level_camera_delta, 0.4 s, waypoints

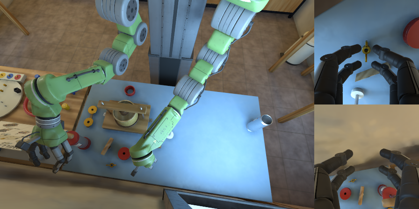R -351 550 34, -21 71 -68, -96 0 29, 49, tips 19 -33 146, 18 33 146, -18 32 146, -18 -33 146. L -58 853 68, 0 100 0, -83 0 56, 20, tips 18 18 147, 18 -18 147, -18 -17 147, -18 18 147. Base. Camera 909, 0 91 40, 100 0 0

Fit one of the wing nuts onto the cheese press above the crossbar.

R500500500500500500501t500501500i500499500m500499500r500501500 L502536503500500500499t500500500i500500500m500500500r500501500
